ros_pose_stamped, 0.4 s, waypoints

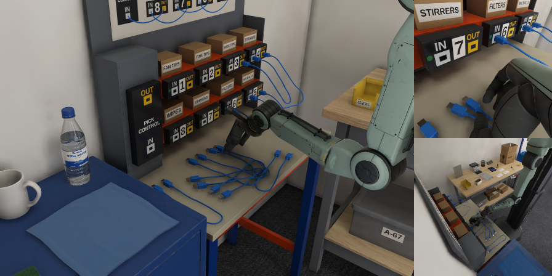R 617 -44 35, 40 29 -87, 57 -82 -1, 12, tips 22 35 129, 23 79 131, 8 52 89, -14 48 79. Base. Camera -176 830 714, 63 -61 -48, -69 -72 2
pose: {position: {x: 0.6168, y: -0.0439, z: 0.0351}, orientation: {x: -0.923, y: -0.289, z: -0.242, w: 0.079}}
gripper: {position: 0.0118}
thumb: {thumb_x: 0.0221, thumb_y: 0.0345, thumb_z: 0.1287}
index: {index_x: 0.0234, index_y: 0.0786, index_z: 0.1308}
middle: {middle_x: 0.0077, middle_y: 0.0523, middle_z: 0.0894}
ring: {ring_x: -0.0136, ring_y: 0.0485, ring_z: 0.0794}
base: {forward: 0.0000, left: 0.0000, turn_left: 0.000}

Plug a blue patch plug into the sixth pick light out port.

pose: {position: {x: 0.6220, y: -0.0449, z: 0.0333}, orientation: {x: -0.925, y: -0.283, z: -0.243, w: 0.077}}
gripper: {position: 0.0115}
thumb: {thumb_x: 0.0224, thumb_y: 0.0347, thumb_z: 0.1286}
index: {index_x: 0.0239, index_y: 0.0786, index_z: 0.1308}
middle: {middle_x: 0.0077, middle_y: 0.0524, middle_z: 0.0896}
ring: {ring_x: -0.0136, ring_y: 0.0485, ring_z: 0.0795}
